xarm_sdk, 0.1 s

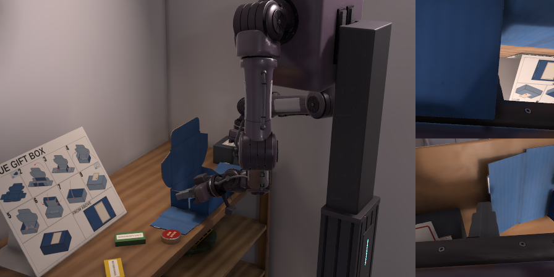R 404 -233 840, 5 23 -97, -11 97 22, 0. L 393 118 850, 90 12 -43, -13 99 0, 2. Base. Camera -600 1415 1642, 53 -77 -35, -82 -57 0
right.set_servo_cartesian([404.5, -233.5, 839.8, 167.0, 4.0, -174.3])
right.set_gripper_position(0)
left.set_servo_cartesian([392.9, 117.9, 850.4, 179.8, 64.8, -172.7])
left.set_gripper_position(15)
base.move(0.0, 0.0, 0.0)

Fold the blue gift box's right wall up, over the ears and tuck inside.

right.set_servo_cartesian([401.7, -219.2, 850.7, 162.2, 7.4, -175.8])
left.set_servo_cartesian([392.0, 118.0, 846.1, 179.3, 65.8, -173.4])
left.set_gripper_position(0)
